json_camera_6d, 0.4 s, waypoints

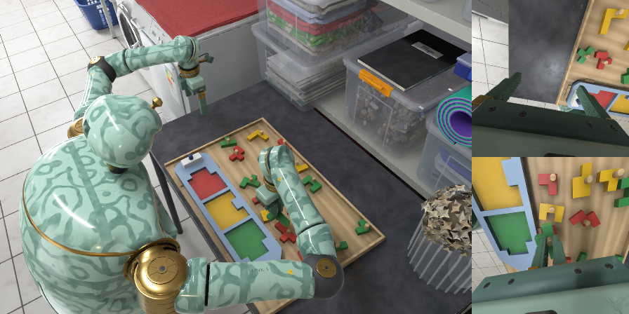R 117 151 1085, 8 67 74, 79 -49 36, 10. L -140 -194 1329, 7 67 74, 51 61 -61, 110. Base. Camera 1014, -7 -67 -74
{"right": {"position": [0.117, 0.151, 1.085], "rotation": [-0.606, -0.559, 0.566, 0.792, -0.492, 0.362], "gripper": 0.010}, "left": {"position": [-0.140, -0.194, 1.329], "rotation": [0.857, -0.420, 0.300, 0.511, 0.610, -0.606], "gripper": 0.110}, "base": [0.000, 0.000, 0.000]}

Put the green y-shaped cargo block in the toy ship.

{"right": {"position": [0.054, 0.172, 1.089], "rotation": [-0.514, -0.610, 0.603, 0.855, -0.419, 0.305], "gripper": 0.000}, "left": {"position": [-0.140, -0.194, 1.329], "rotation": [0.857, -0.419, 0.300, 0.510, 0.610, -0.606], "gripper": 0.110}, "base": [0.000, 0.000, 0.000]}
